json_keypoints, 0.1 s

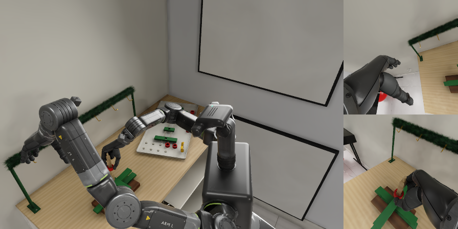R 538 -25 210, 1 43 -90, 100 -4 -1, 14, tips 15 26 124, 16 65 125, 7 45 63, -10 43 56, -22 42 51. L 594 203 479, 0 0 -100, -100 0 0, 96, tips 15 12 123, 21 -106 124, 4 -106 125, -13 -107 122, -28 -104 102. Base. Camera 90 654 1031, 18 -79 -58, -98 -21 -2
{"right": {"points": [536.4, -75.9, 318.5, 520.5, -24.1, 210.0, 554.5, -25.5, 209.8], "thumb": [15.3, 25.7, 123.8], "index": [15.6, 64.9, 125.1], "middle": [6.7, 44.6, 63.0], "ring": [-10.5, 42.6, 55.6], "little": [-22.2, 42.2, 50.9]}, "left": {"points": [594.8, 202.5, 598.7, 536.3, 202.6, 478.9, 652.3, 202.7, 478.5], "thumb": [15.1, 12.0, 123.1], "index": [21.1, -105.6, 124.2], "middle": [4.0, -106.2, 125.3], "ring": [-12.5, -106.9, 121.5], "little": [-28.1, -104.4, 102.2]}, "base": [0.0, 0.0, 0.000]}

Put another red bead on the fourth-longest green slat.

{"right": {"points": [536.6, -76.3, 270.3, 527.7, -24.7, 161.8, 547.7, -25.5, 161.6], "thumb": [15.9, 36.3, 121.3], "index": [16.2, 54.0, 122.2], "middle": [6.6, 44.1, 63.7], "ring": [-10.2, 42.4, 55.5], "little": [-21.4, 41.3, 50.6]}, "left": {"points": [594.8, 202.8, 598.6, 536.3, 203.0, 478.8, 652.3, 203.1, 478.3]}, "base": [-0.1, 0.0, 0.000]}
